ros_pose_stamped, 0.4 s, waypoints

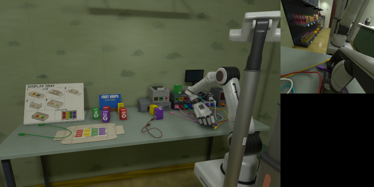R 454 -97 819, -9 -41 -91, -98 18 2, 7, tips 25 46 154, 25 88 157, 9 61 105, -14 58 93, -30 56 85. Base. Camera -563 670 1391, 94 -21 -27, -21 -98 1
pose: {position: {x: 0.4538, y: -0.0975, z: 0.8190}, orientation: {x: 0.627, y: -0.749, z: 0.128, w: 0.170}}
gripper: {position: 0.0069}
thumb: {thumb_x: 0.0247, thumb_y: 0.0461, thumb_z: 0.1544}
index: {index_x: 0.0249, index_y: 0.0876, index_z: 0.1567}
middle: {middle_x: 0.0086, middle_y: 0.0611, middle_z: 0.1051}
ring: {ring_x: -0.0141, ring_y: 0.0576, ring_z: 0.0931}
little: {little_x: -0.0301, little_y: 0.0556, little_z: 0.0846}
base: {forward: 0.0000, left: 0.0000, turn_left: 0.000}

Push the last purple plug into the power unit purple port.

pose: {position: {x: 0.4515, y: -0.1119, z: 0.8174}, orientation: {x: 0.635, y: -0.743, z: 0.118, w: 0.176}}
gripper: {position: 0.0067}
thumb: {thumb_x: 0.0246, thumb_y: 0.0463, thumb_z: 0.1543}
index: {index_x: 0.0247, index_y: 0.0872, index_z: 0.1565}
middle: {middle_x: 0.0083, middle_y: 0.0614, middle_z: 0.1057}
ring: {ring_x: -0.0142, ring_y: 0.0573, ring_z: 0.0933}
little: {little_x: -0.0296, little_y: 0.0557, little_z: 0.0847}
base: {forward: 0.0000, left: 0.0002, turn_left: 0.000}
